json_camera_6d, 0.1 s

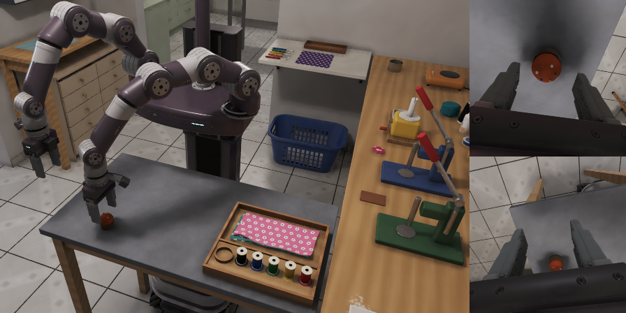R -594 36 1258, -3 82 57, 35 -52 78, 60. L -416 173 1256, -3 82 57, -35 53 -78, 72. Base. Camera 1783, 3 -82 -57
{"right": {"position": [-0.594, 0.036, 1.258], "rotation": [-0.938, -0.217, 0.271, 0.346, -0.525, 0.778], "gripper": 0.060}, "left": {"position": [-0.416, 0.173, 1.256], "rotation": [0.938, 0.220, -0.269, -0.346, 0.525, -0.777], "gripper": 0.072}, "base": [0.000, 0.000, 0.000]}

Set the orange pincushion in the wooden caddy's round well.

{"right": {"position": [-0.594, 0.036, 1.258], "rotation": [-0.938, -0.217, 0.272, 0.346, -0.525, 0.778], "gripper": 0.060}, "left": {"position": [-0.416, 0.195, 1.271], "rotation": [0.938, 0.222, -0.267, -0.346, 0.523, -0.779], "gripper": 0.072}, "base": [0.000, 0.000, 0.000]}
